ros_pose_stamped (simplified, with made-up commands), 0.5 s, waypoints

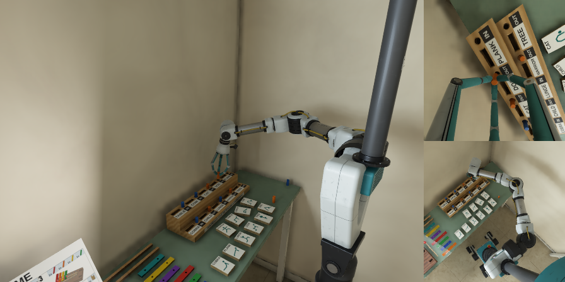R 765 -263 133, 19 3 -98, -63 77 -10, 11, tips 0 -12 199, 11 6 199, -10 6 199. Base. Camera -147 762 847, 64 -68 -35, -73 -68 0
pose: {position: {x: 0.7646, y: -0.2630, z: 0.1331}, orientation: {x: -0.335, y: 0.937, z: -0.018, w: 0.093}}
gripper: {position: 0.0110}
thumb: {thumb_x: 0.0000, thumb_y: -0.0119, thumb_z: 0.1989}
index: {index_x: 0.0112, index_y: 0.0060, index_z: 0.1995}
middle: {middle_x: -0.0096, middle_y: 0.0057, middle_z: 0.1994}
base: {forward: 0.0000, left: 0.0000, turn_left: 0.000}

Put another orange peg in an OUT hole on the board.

pose: {position: {x: 0.7638, y: -0.2625, z: 0.1123}, orientation: {x: -0.336, y: 0.939, z: -0.015, w: 0.073}}
gripper: {position: 0.0000}
thumb: {thumb_x: 0.0000, thumb_y: -0.0023, thumb_z: 0.1957}
index: {index_x: -0.0038, index_y: -0.0020, index_z: 0.1925}
middle: {middle_x: 0.0034, middle_y: -0.0003, middle_z: 0.1944}
base: {forward: -0.0001, left: 0.0001, turn_left: 0.000}
